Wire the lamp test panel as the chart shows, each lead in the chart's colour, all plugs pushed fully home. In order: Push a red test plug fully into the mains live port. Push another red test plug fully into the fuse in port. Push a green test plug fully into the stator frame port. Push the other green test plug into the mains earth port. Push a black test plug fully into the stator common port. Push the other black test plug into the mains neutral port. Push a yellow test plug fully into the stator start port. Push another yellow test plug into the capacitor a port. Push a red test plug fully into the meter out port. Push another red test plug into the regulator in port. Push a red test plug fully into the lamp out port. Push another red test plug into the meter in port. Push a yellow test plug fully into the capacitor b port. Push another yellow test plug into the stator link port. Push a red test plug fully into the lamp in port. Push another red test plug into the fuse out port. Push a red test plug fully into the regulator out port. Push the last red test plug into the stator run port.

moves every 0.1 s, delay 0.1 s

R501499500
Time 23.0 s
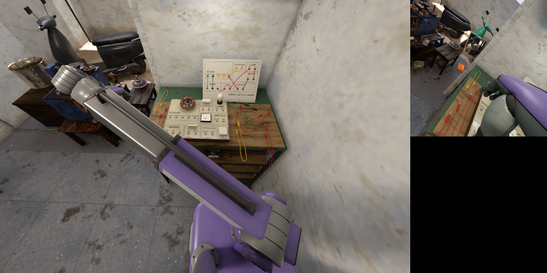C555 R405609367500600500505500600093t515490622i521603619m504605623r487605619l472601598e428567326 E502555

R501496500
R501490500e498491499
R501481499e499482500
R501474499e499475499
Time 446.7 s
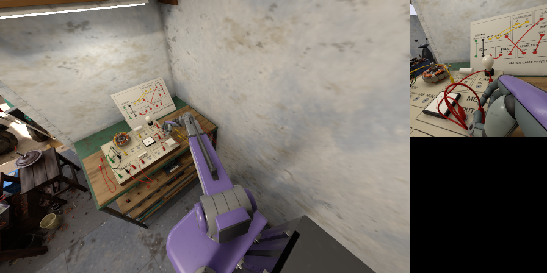C549 R427680417444567451434500575000t517536604i519559604m506537587r491531578l482532570e482643399 E458550

Rt501505496i501496497m500499498r500499498l501500499
Rt501509495i502494495m500498496r500499496l501499496
Rt501507497i501494496m500498496l502499496
R501499500t500507497i501493496m500498496r500499496l502499496
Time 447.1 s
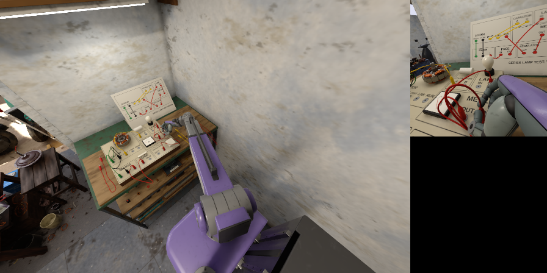C549 R427680417444567451434500575000t518537602i520555602m506536585r491531577l482532569e482643399 E458550

Rt500507498m500498496r500499496l502500496
Rt500508497i501493496m500499496r500499496l501499496
Ri501492496m501499496r500499496l501499496
Rm501499496r500499496l500499496
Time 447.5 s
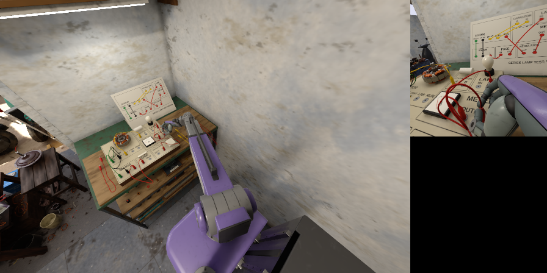C549 R427680417444567451434500575000t518538603i520555603m506533580r492530572l484531563e482643399 E458550

Rt501508496i501492495m500499496r500499496
Rt501510495i500491494m500499496r500499496
R501501500t501512493i500490492m500499496r500500496l500501498
R501503500t502514492i501488491m500500496r500500496
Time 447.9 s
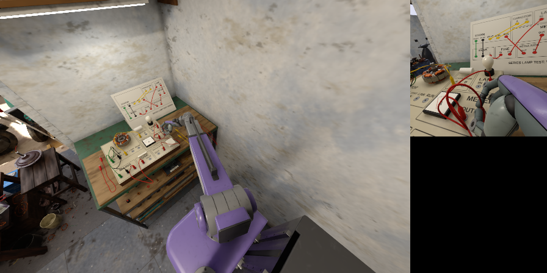C549 R427679417444567451434500575000t518539603i522554603m507532575r492528568l483530559e482643399 E458550

Rt502515491i503487490
R501504501t502517490i503486489m500501498r500500497
R502505501t502517490i504485489
R502506501i503486489m500500499
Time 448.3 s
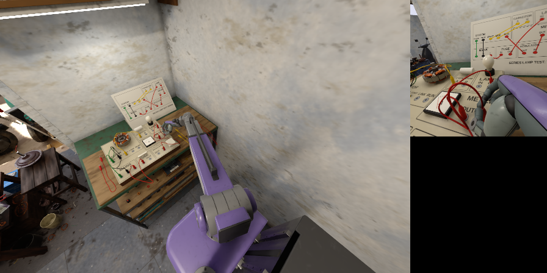C549 R427680417445567451434500575000t519540602i520552601m507532571r492528565l483531557e482643399 E458550

R502506502t501517490
R503506503
R503507503
R504508503
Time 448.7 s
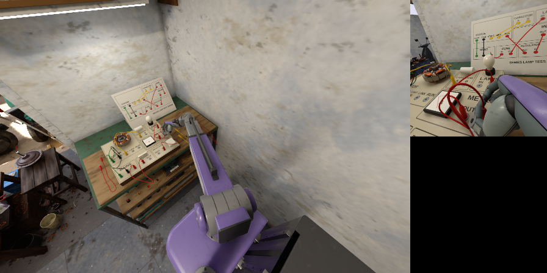C549 R427680417445567451434500575000t521542602i520550600m507533570r492528565l483531557e482644399 E458550

R504509503
R504510503
R504511503
hold
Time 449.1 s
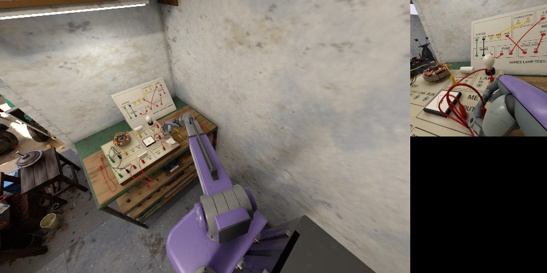C549 R427681417445568451434500575000t521542602i521550600m507532570r492528565l483531557e482644400 E458550

hold
hold
R505505504
R505501504t500516490
R504501504t499510494i502493496m500500503r500501502l500500502
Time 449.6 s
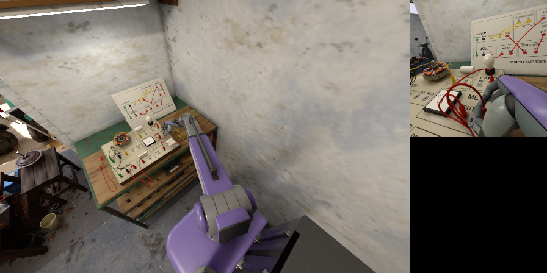C549 R427681417445568451433500575000t522542603i521551600m507532570r492528565l483531557e482644400 E458550

R504501503t497499499i499504502m500501507r500500505l500500508
Rt497491501i498513504m500501512r499501508l499501512
Rt496490501i498514504m499503513
Rt496491500i498512503r500501504l500501506
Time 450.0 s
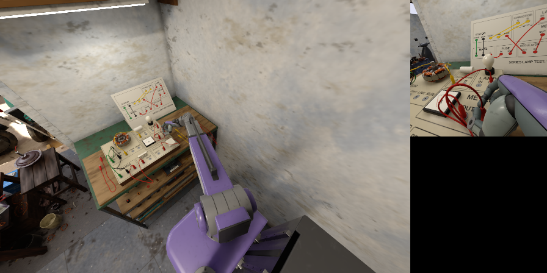C549 R427681417445568451434500575000t521536604i519559603m507533579r492529572l482531565e482643399 E458550

Rt497494500m499503505r500501503l501501504
Rt499499500i500501500r500501503l500501502
Rt500499500l500501502
R502498501i500499500r500501501
R504496503
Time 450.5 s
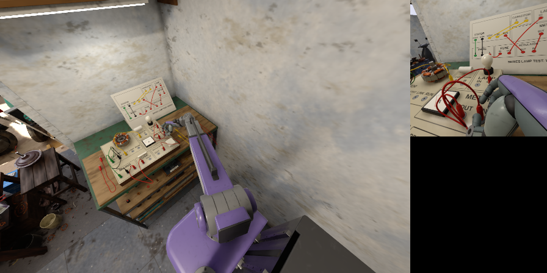C549 R427681417444567451434500575006t517530604i518566605m506536586r492531577l482532569e483644399 E458550

R509491507
R514487511
R521484515
R525483515
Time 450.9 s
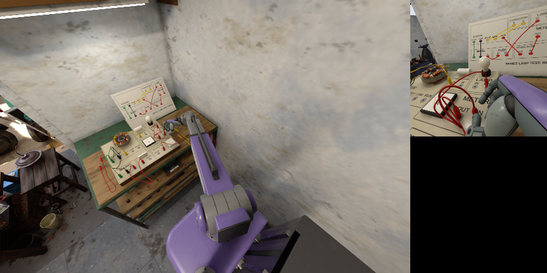C549 R431678420444567451434500575007t518529604i518566605m506536586r492531578l482532570e485641401 E458550

R519488511
hold
hold
hold
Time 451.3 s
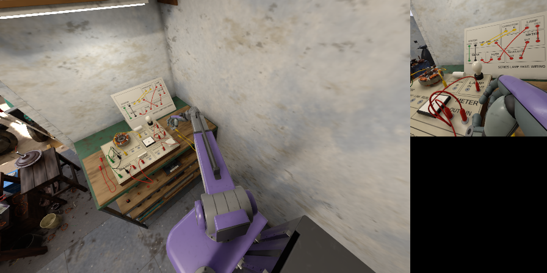C549 R437673424444567451434500575007t518529604i518566605m506536586r492531578l482532570e491638405 E458550

hold
R488506491
R477512484t500501500i500498500
R476514482t500502499i500498499r500500499
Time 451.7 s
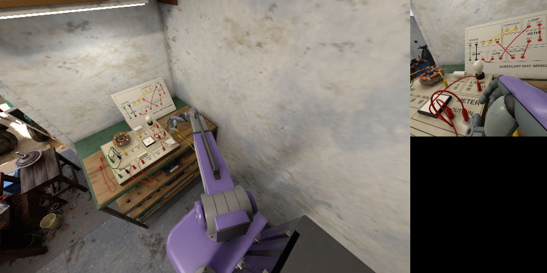C549 R434675422444567451434500575007t518529604i518566605m506536586r492531578l482532570e489639405 E458550

R484511486t500501500i500499500r499500500
R491507491t500502500i500498499r500500499
R495505494t500504499i501495498m501499497r500499496l501499498
Rt500500501i500500501m500500501r500499500l501500501
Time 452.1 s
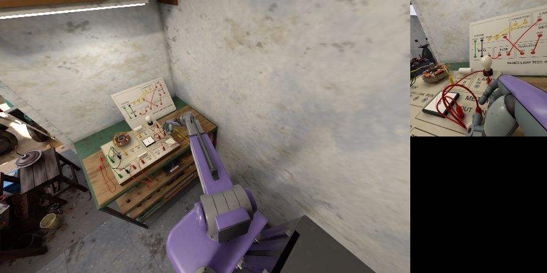C549 R428679418445567451434500575005t518531604i518565605m506536586r491531578l482532570e483643400 E458550

R499500498t500499501i500501501m500500501r500500501
Rt500498501l500501502
hold
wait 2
R500499501
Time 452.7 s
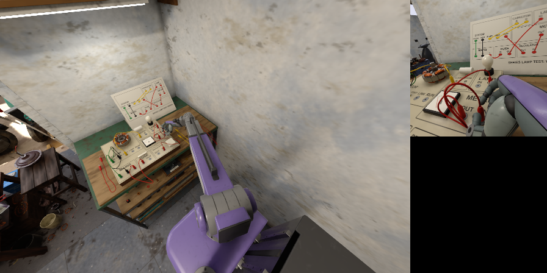C549 R428680417444567451434500575004t518531604i518564605m506536587r491531579l482532571e483643399 E458550

hold
R500500501t500502500i500498500
Rt500505500i501495499
hold
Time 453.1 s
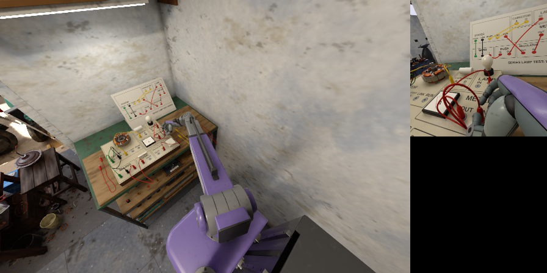C549 R427680417444567451434500575002t518532604i518563605m506536587r491531579l482532571e483643399 E458550

Rt500504500i501495499
Ri500495499
R500499500t500498499i500499499
Rt501504496i501494496m500499498r500499497l501500499
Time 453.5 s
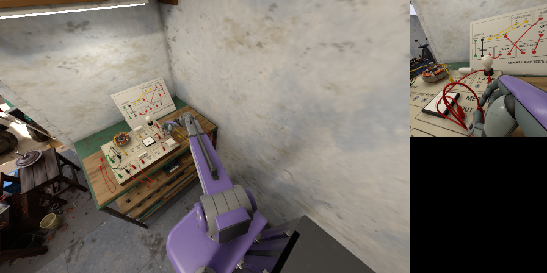C549 R427680417444567451434500575000t518535605i519558604m506536587r491531579l482532571e482643399 E458550

Rt501512492i502488492m500498496r500499496l501499496
Rt502517489i503485489m500498496r500499496l502499496
Rm500498496r500499496l502499496
Rt501519488i502484488m501498496r500499496l502500496
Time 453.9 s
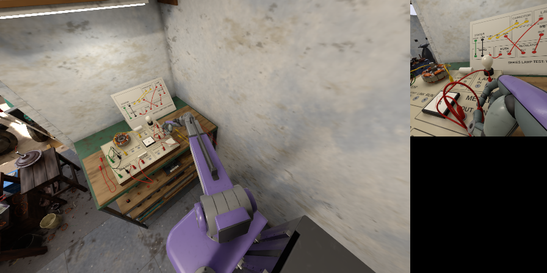C549 R427680417445567451434500575000t519536604i521555602m506534583r492530575l483531567e482643399 E458550

Rt501517490i503486491m501499496r500499496l501499496
R501499500t500512493i502490494m500499496r500499496l501499496
Rt500510494i502491495m500499496r500499496l501499496
Rt500513492i502489493m500499496r500499496
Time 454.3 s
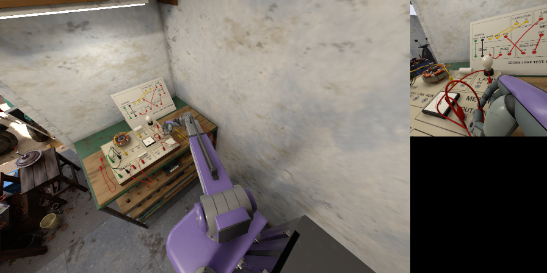C549 R427680417444567451434500575000t519537605i519555603m507533578r492529571l484530561e482643399 E458550

R501501500t500511493i502490494m500499496r500499496l500500497
R501502500t500513492i502488492m500499496r500499496
R501503500t500512493i502490493m500500496r500500496
R500504499t500513492i502489492l500501499
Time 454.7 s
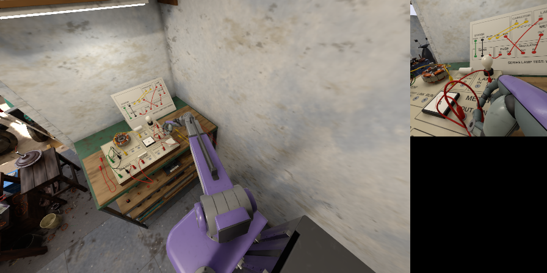C549 R427680417444567451434500575000t519537605i520555603m507532574r492528567l483530558e482643400 E458550

R500505499t500515490i502487491m500501498
Rt500517489i503485490m500501498r500501497
R501506500t501518488i504484488
R501506500t500519487
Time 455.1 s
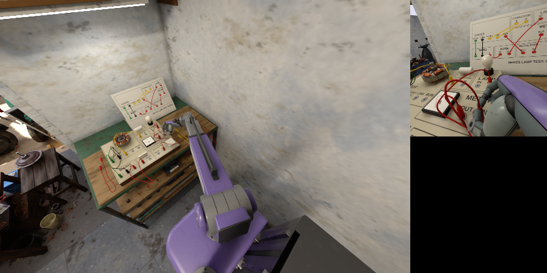C549 R427680418444567451434500575000t520537604i520555603m507532570r492528565l483531556e482644400 E458550

R500507500
R500508499
R501509499
R501510499
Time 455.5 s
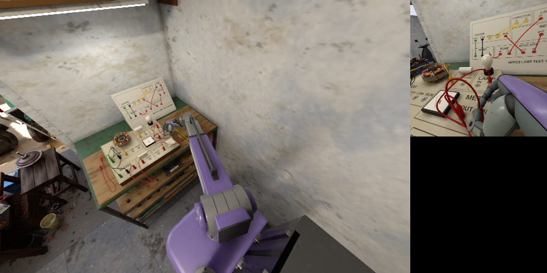C549 R427681418444567451434500575000t520537604i520555602m507533570r492529564l483531556e482644400 E458550

R501511500
R501512500
hold
hold
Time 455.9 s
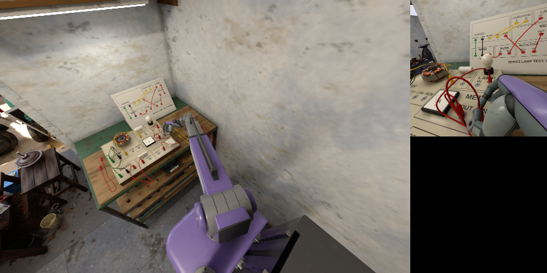C549 R427681418444567451434499575000t521537603i520555601m507533570r492529564l483531556e482645400 E458550

R500505500
R500500500
R501498500
R501497500t500514492i503487492
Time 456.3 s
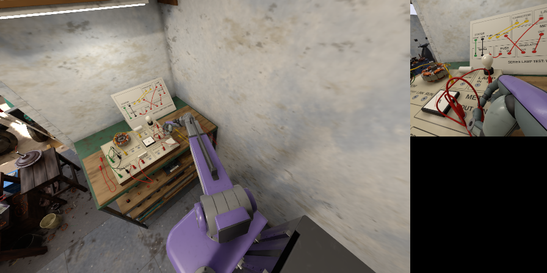C549 R427681417445567451434500575000t520537604i519555602m507533570r492529564l483531556e482644400 E458550

Rt501505497i501495497r500500499
Rt501500499i500500499r500500501
Rt501499499i500501499r499500500
Rr500500499
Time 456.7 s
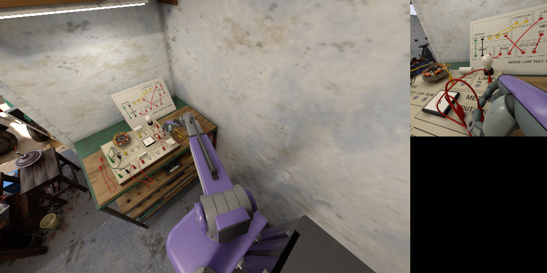C549 R428680417445567451434500575000t521536604i519557603m507533570r492529565l483531556e483643399 E458550

Rt500499499i500501500r500500499
Rt500497500i500502500
Rt498493500i499507502m500500504r500500503l500499504
Ri499507502m500501507r499501506l500500505
Rt498498500m499502512l500501510
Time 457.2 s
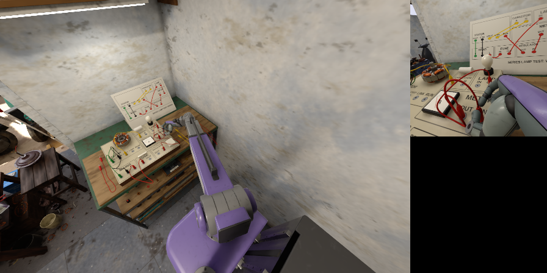C549 R428680417444567451434500575000t520533604i519560603m507533570r492529565l483531557e483644399 E458550

Rt498500500m500502507l500501508
R502497501i500501500m500502506r500501503l500500503
R504495503m500501503r500501503l500501502
R509491507m500501503r500501503l500501502
